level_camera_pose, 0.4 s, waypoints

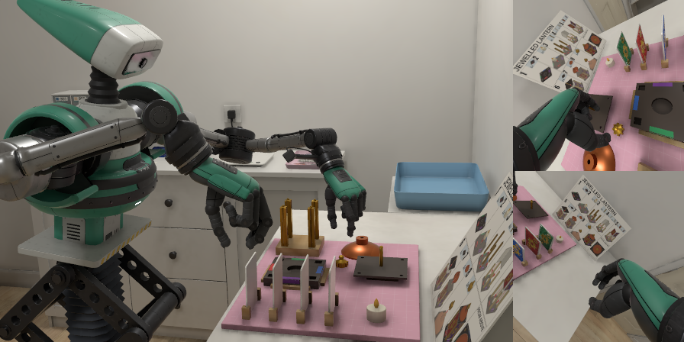R -42 321 885, 0 100 0, 100 0 1, 23, tips 15 27 124, 23 65 125, 6 65 125, -10 40 66, -21 39 59. L 179 474 1355, 0 100 0, -47 0 88, 32, tips 15 -15 125, 15 -79 125, 6 -43 74, -10 -40 66, -21 -39 59. Base. Camera 585, -1 24 97, 100 4 0
R489580471500600500600500501023t500500500i500500500m500500500r500500500l500500500 L545619589500600500453500588032t500500500i500500500m500500500r500500500l500500500 B500500500

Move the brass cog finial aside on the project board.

R489580471500600500600500501024i501502500m500501501r500500501l500500501 L544634589500600500458500591032l501500500
